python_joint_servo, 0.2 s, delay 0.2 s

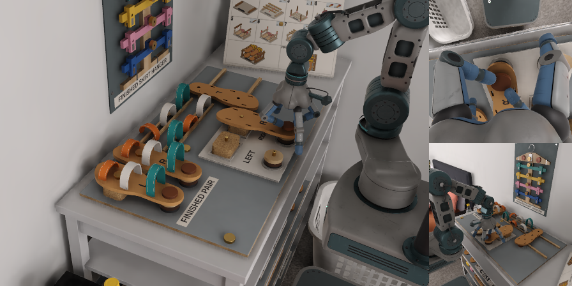R joints 64 -74 -8 138 0 50 -30, 370 -111 58, 0 0 -100, 77 63 0, 28, tips 0 -24 127, 102 0 153, 0 24 127, -102 0 153. Torso joints 502. Base. Camera 37 1078 876, 34 -73 -59, -88 -47 6
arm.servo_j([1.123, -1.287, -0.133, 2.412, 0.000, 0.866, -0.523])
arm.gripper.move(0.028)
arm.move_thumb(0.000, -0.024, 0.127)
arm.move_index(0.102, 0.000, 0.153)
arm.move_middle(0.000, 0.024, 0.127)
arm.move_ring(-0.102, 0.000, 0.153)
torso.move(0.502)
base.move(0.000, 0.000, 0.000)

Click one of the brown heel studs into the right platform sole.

arm.servo_j([1.125, -1.283, -0.125, 2.416, -0.002, 0.853, -0.527])
arm.gripper.move(0.013)
arm.move_thumb(0.000, -0.022, 0.125)
arm.move_index(0.102, 0.000, 0.154)
arm.move_middle(0.000, 0.021, 0.125)
arm.move_ring(-0.102, 0.000, 0.154)
